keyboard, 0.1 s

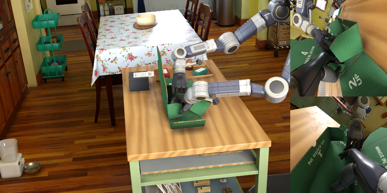R 132 833 1803, 0 100 -2, -6 -2 -100, 94, tips 8 -7 123, 22 105 124, 6 100 127, -12 106 121, -28 104 102. L 97 838 1664, -46 88 11, 5 15 -99, 0, tips 21 -55 115, 23 -65 125, 4 -70 125, -12 -71 122, -28 -73 109. Base. Camera 866, -3 40 91, 100 7 0

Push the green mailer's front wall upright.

R> d5 r22 w1 j2 z2 thumb 1 -1 0 middle -1 3 -1
